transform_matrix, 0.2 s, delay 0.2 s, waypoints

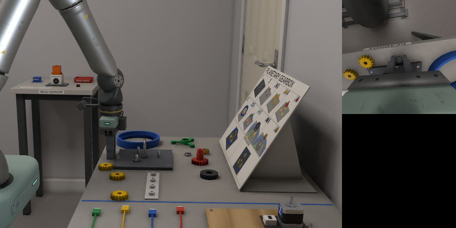R 326 263 13, 0 0 -100, 6 100 0, 21. Base. Camera 480 -973 422, 2 97 -22, 100 -1 2
matrix: -0.998 0.057 -0.002 0.326 0.057 0.998 -0.001 0.263 0.002 -0.001 -1.000 0.013; gripper: 0.021
base: 0.000 0.000 0.000

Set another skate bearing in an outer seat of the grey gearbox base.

matrix: -0.998 0.057 -0.001 0.327 0.057 0.998 -0.001 0.263 0.001 -0.001 -1.000 0.023; gripper: 0.000
